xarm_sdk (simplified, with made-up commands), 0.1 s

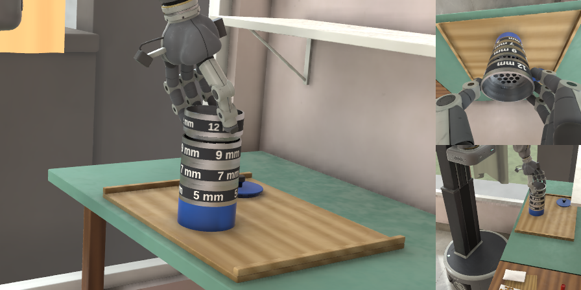R 496 91 209, 37 6 -93, -15 99 1, 98, tips 0 -63 176, 30 52 178, 0 58 178, -30 52 178. Camera 96 -1085 427, 32 92 -22, 95 -32 7
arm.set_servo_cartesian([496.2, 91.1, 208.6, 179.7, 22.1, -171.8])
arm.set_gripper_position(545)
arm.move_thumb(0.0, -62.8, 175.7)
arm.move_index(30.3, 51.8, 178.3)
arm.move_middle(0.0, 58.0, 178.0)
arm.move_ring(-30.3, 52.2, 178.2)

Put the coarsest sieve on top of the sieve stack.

arm.set_servo_cartesian([495.6, 91.5, 202.1, 179.7, 22.1, -171.8])
arm.set_gripper_position(461)
arm.move_thumb(0.0, -53.0, 175.8)
arm.move_index(30.3, 47.3, 178.2)
arm.move_middle(0.0, 48.7, 177.9)
arm.move_ring(-30.3, 48.7, 178.2)
